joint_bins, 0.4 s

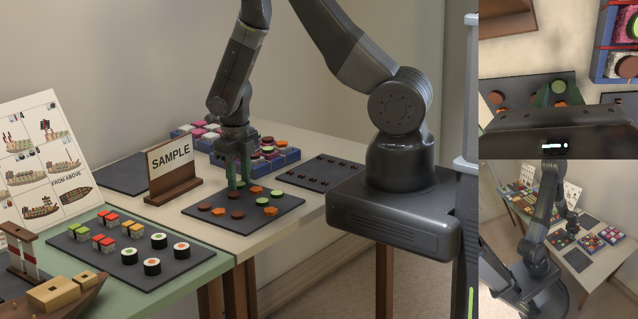R joints -22 48 107 0 25 22, 451 87 22, 0 0 -100, -1 -100 0, 37. Torso joints 491. Base. Camera -763 1358 800, 64 -67 -38, -74 -67 -6

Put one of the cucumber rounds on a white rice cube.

127 128 129 127 126 130 70 128 128 128 128
